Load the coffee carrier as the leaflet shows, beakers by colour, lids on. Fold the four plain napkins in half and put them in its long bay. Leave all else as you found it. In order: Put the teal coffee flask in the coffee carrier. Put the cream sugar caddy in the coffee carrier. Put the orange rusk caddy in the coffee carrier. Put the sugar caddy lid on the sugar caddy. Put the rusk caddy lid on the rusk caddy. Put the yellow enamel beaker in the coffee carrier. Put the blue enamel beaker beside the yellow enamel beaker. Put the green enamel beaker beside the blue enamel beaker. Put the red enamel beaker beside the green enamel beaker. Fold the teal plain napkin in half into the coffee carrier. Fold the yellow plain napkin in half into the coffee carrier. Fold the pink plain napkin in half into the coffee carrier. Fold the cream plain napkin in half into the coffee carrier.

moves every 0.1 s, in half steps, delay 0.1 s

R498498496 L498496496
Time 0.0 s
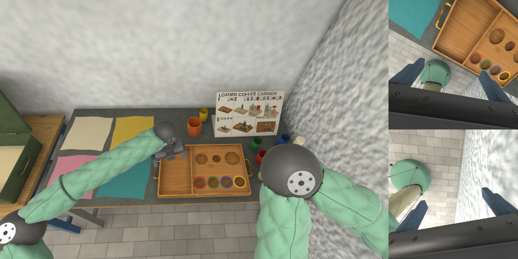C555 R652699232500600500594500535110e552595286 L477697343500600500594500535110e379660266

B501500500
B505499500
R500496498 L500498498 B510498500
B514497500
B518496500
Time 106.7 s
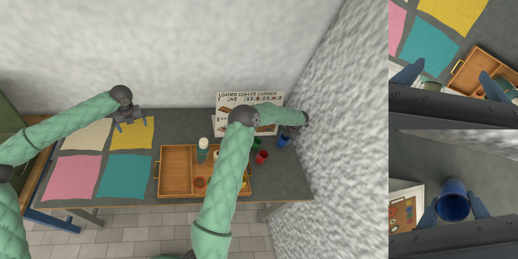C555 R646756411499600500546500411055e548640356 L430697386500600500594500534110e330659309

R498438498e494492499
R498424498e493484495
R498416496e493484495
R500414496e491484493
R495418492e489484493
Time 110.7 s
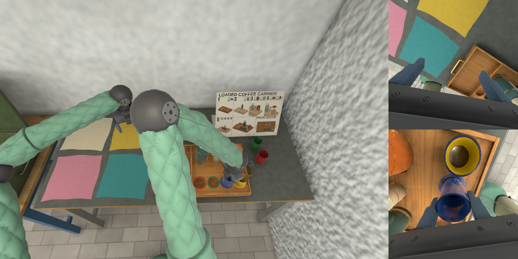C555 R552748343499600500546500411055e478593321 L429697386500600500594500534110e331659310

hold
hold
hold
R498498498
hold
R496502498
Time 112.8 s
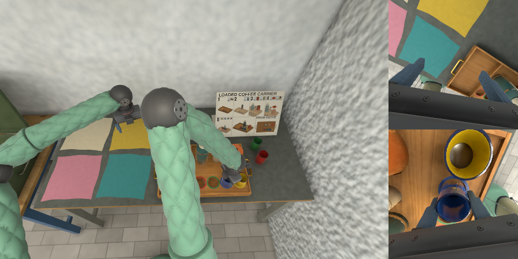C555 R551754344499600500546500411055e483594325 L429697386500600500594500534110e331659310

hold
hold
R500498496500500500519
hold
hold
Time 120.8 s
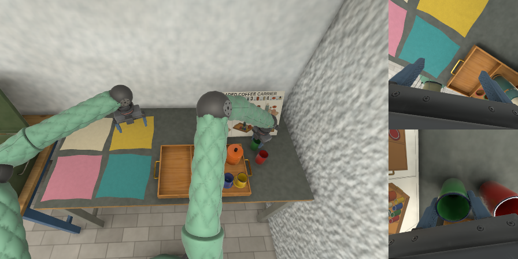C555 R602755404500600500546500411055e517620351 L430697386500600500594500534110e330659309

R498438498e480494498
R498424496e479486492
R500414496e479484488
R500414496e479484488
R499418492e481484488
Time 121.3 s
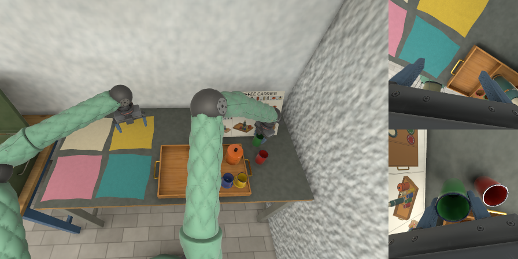C555 R602739404500600501546500411055e512613346 L429697386500600500594500534110e330659309

R493428477e480480484
R489444457e480478482
R485460433e477474476
R483476413e479472476
R479486402e479470472
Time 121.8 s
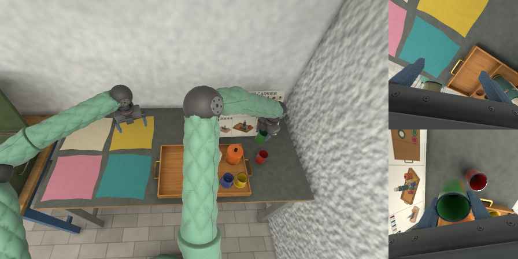C555 R600725394500600501546500411055e506602337 L429697386500600500594500534110e330659310

R479490400e481470472
R479492398e483474470
R479490396e482472468
R477490400e483474470
R470490405e477474470
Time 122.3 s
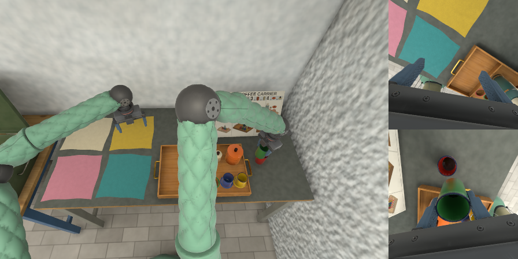C555 R595724369500600501546501411055e502591325 L429697386500600500594500534110e330659310

R457494416e465480472
R441494434e451486475
R420496452e433494479
R408496468e421498480
R401498475e417502479
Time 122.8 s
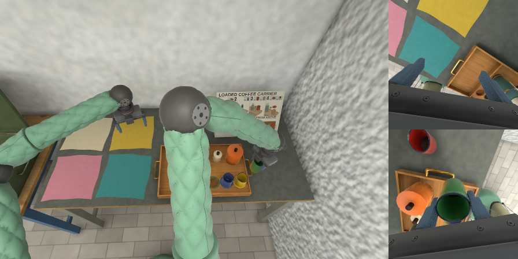C555 R580723352500600501546500411055e489584314 L429697386500600500594500534110e330659310

R399498477e415504475
R397498477e410506471
R397498477e410508470
R397498477e410510468
R399502477e419508462
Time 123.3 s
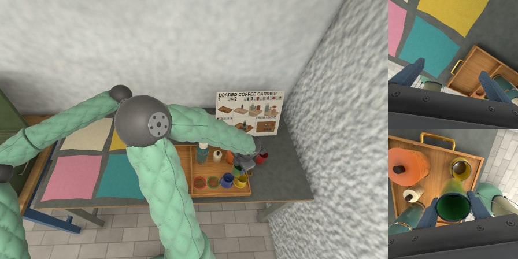C555 R554724346501600500546500411055e467584303 L429697386500600500594500534110e331659310

R407508480e455494457
R424514484e492484463
R444528488e505492487
R467542490e499514524
R481556494e502528554
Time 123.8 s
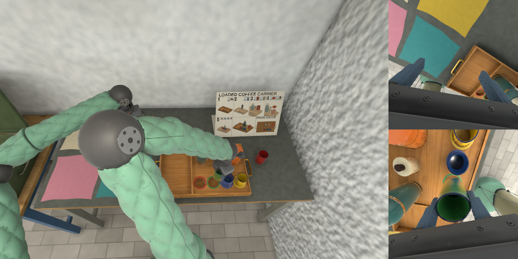C555 R535729342500600500546500411055e463581296 L429697386500600500594500534110e331659310

R494560499e515528565
R500556498e529524561
R502550496500500500500e534520553
R500538496e527518543
R500528496e518518538
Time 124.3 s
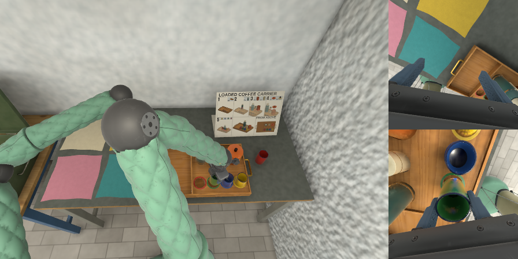C555 R533744343500600500546500411055e471585307 L430697386500600500594500534110e331659310

R498518496
R498508498
R500502498
R500498498
hold
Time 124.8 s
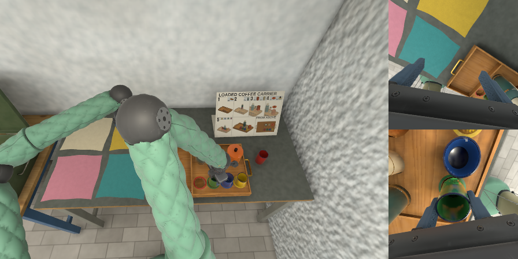C555 R533748342500600500546500411055e474585310 L429697386500600500594500534110e331659310

hold
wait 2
R498496498
R496498500
R496502500
R496504500
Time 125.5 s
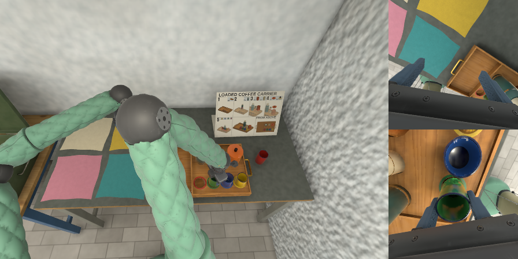C555 R533748343500600500546500411055e474586310 L429697386500600500594500534110e331659310

R498506498
R498508498
R500508496
R500508496
R500508496
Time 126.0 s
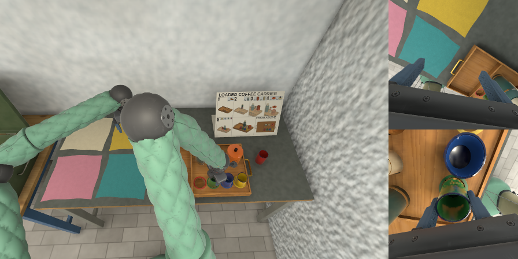C555 R532751343500600500546500411055e476586313 L430697386500600500594500534110e331659310

R500508498
R500506498
R500508498
R500508496
R498508496e504512520
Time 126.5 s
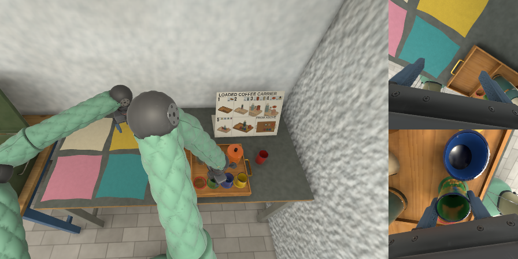C555 R533754343500600500546500411055e479587315 L429697386500600500594500534110e331659310

R498506498
R500496498
hold
hold
hold
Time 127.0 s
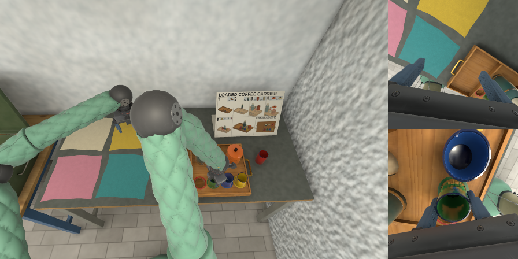C555 R533754343500600500546500411055e480587315 L429697386500600500594500534110e331659310

hold
hold
R498498496500500500519
R498498498
hold
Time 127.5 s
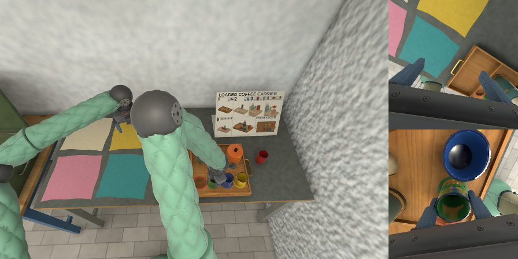C555 R532754343500600500546500411074e480587315 L429697386500600500594500534110e331659310

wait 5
R500498496
hold
hold
hold
R500488496
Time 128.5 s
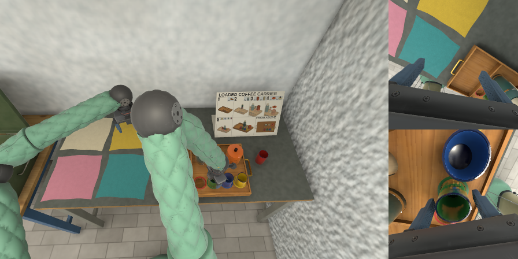C555 R532754343500600500546500411074e480587315 L429697386500600500594500534110e331659310

R500476496
R500458498
R500442498
R508432499
R518430498e450498467
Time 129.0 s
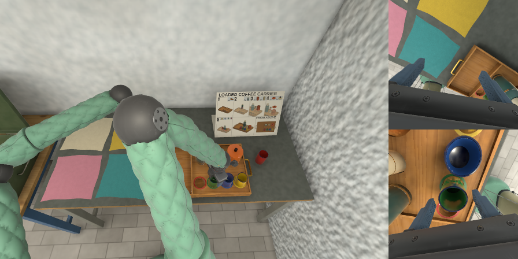C555 R533743343500600500546500411074e469585307 L429697386500600500594500534110e331659310

R538438500e482496482
R559452504e508498503
R583466505e537502526
R595476508e556504538
R600482513e563508545
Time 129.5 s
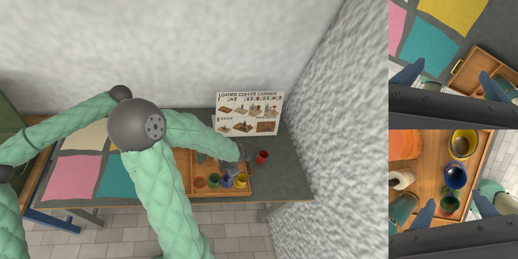C555 R550732344500600500546500411074e476582306 L429697386500600500594500534110e331659310

R599484519502500498500e561514548
R596488530e558520554
R591490540e557528558
R588494549e555534562
R589496557e557538562
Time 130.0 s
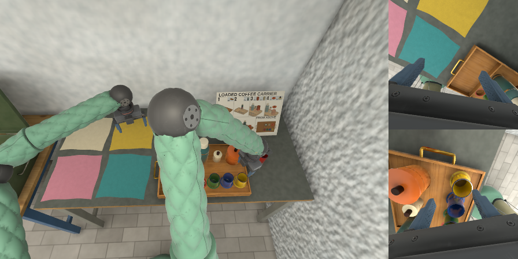C555 R574730353500600500546500411074e493585316 L429697386500600500594500534110e331659310

R589496559e557540562
R587496557e557542558
R582498555e554544556
R580502556e554548556
R571510557e552552557
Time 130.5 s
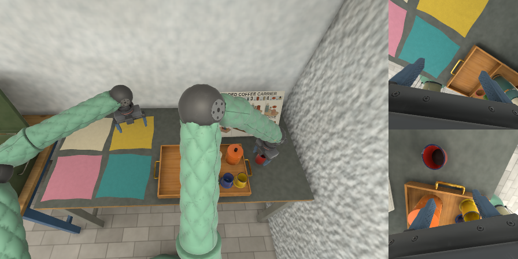C555 R596731369500600500546500411074e509593328 L430697386500600500594500534110e330659310

R556522554e546554555
R537532548e538554552
R524536540
R511526527
R505516513
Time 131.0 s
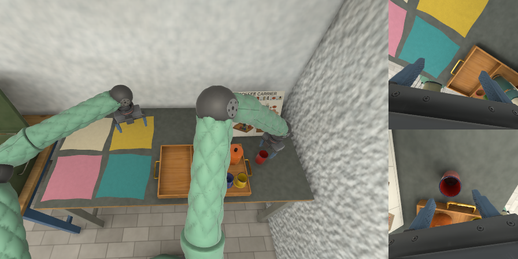C555 R606739380500600500546500411074e518602337 L430697386500600500594500534110e330659310

R501504506
hold
hold
R500498496
hold
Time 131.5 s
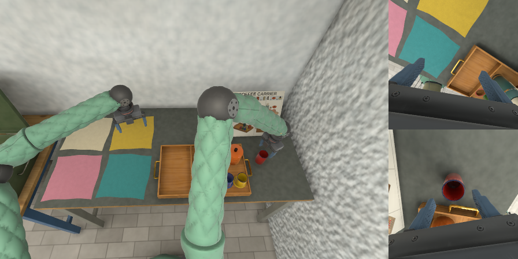C555 R606740381501600501546500411074e518603338 L429697386500600500594500534110e330659310

R500504498
R500510496
R500522496e512524521
R498532496500500502500e517528524
R500540496e519534528
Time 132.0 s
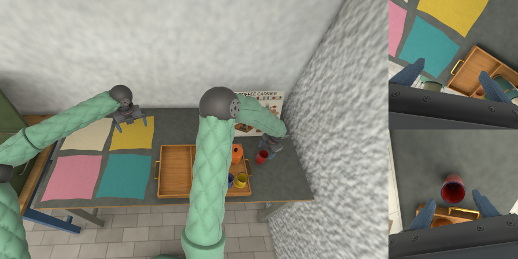C555 R606745381500600500546500411074e521605339 L429697386500600500594500534110e330659310

R500542496e515536529
R498540496500500500500e515536527
R498538496e515536527
R500526498e511532523
R500516498e506526519
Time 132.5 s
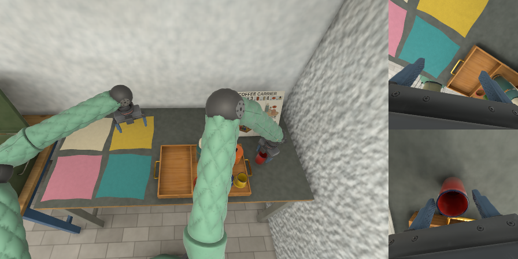C555 R606756381500600500546500411074e525610343 L429697386500600500594500534110e330659310

R498506496e502520516
Re498518514
hold
hold
hold
hold
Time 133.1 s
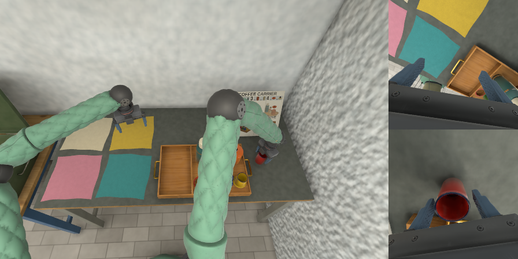C555 R606757381500600500546500411074e526611343 L429697386500600500594500534110e330659310

R500496498500500500460
R500496498500500500460
R500496498500500500460
R500496498500500500460
R500496498500500500490
R500496496500500500490
R500496496500500500490
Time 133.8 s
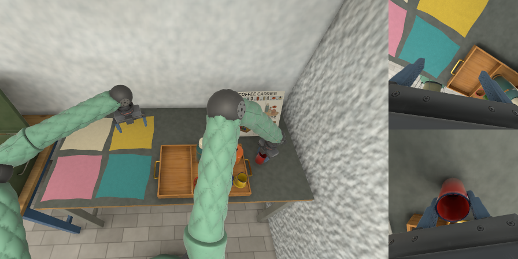C555 R606757381499600500546500411054e526611343 L429697386500600500594500534110e330659310

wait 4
R498486498
R498476498
R498456498e482496500
R498440496e477488492
R500422496e469482489
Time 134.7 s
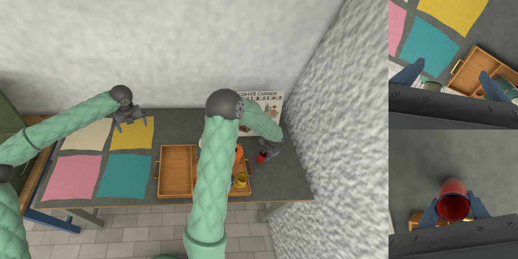C555 R606752381499600500546500411054e523607341 L430697386500600500594500534110e330659309

R500418496e465482490
R498414496e464480488
R493420489e464482486
R483434476e464480482
R473450459e463476478
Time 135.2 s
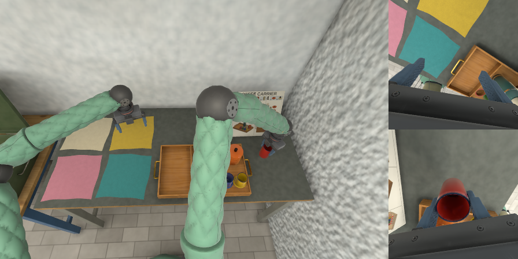C555 R605732380500600500546500411054e515598333 L429697386500600500594500534110e330659310

R459468436e459474474
R449484421e459474472
R442492414e459474470
R440496414e456474469
R433496421e452478469
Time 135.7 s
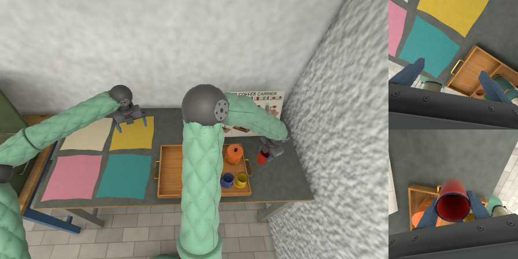C555 R594727362500600500546500411054e505588322 L429697386500600500594500534110e330659310

R426496432e445484472
R416496449e433488475
R405496460500500500500e423494476
R400496471e417498477
R398496473e415500475
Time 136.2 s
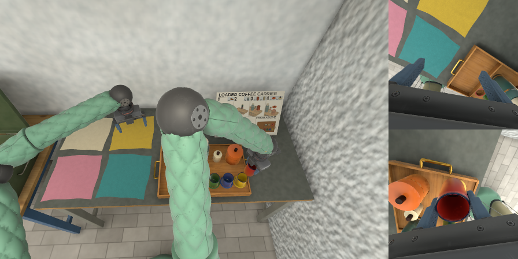C555 R572727348500600500546500411054e488582311 L429697386500600500594500534110e330659310

R407498478e421504478
R421498480e432506481
R444498486e451508489
R465496490e465508496
R483496494e478510504
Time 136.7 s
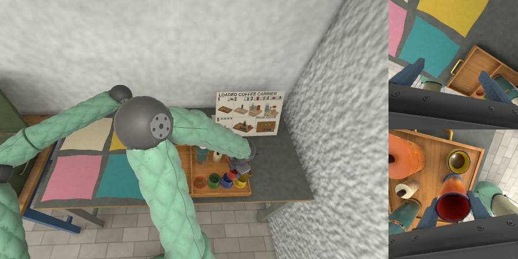C555 R553727344500600500546500411054e473582303 L429697386500600500594500534110e331659310

R494496497e489510509
Re493510513
hold
B500501500
B503508500
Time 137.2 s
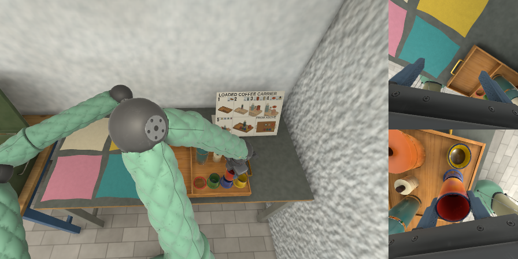C555 R551727344499600500546500411054e473581303 L429697386500600500594500534110e331659310

B507522500
B512537499
B516548499
B518554500
B518555500
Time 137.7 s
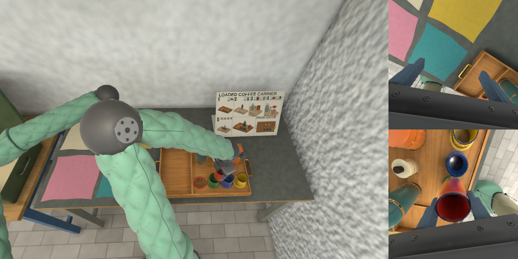C555 R530727343500600500546500411054e451582301 L408697386500600500594500534110e309660309

B516549500
B513540500
B508525500
hold
hold
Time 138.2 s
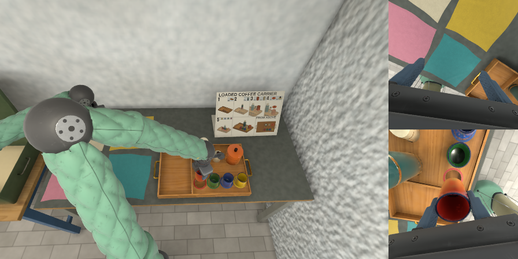C555 R513727342500600500546500411054e436581302 L391697385500600500594500534110e294659309

hold
hold
hold
hold
hold
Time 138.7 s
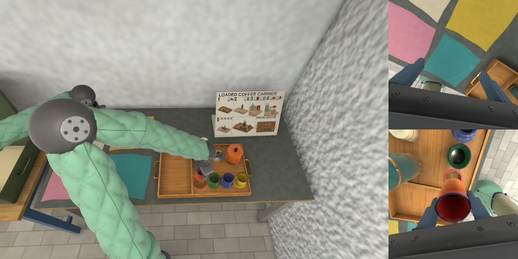C555 R514727342500600500546500411054e435582302 L392697385500600500594500534110e293659309

hold
hold
hold
R498502496
R496510496
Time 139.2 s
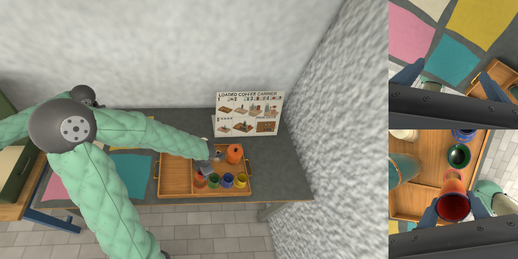C555 R514727342499600500546500411054e436582302 L393697385500600500594500534110e293659309

R498522496
R500532496
R500540496e526516539
R500544496e533518541
R500546496e533520543
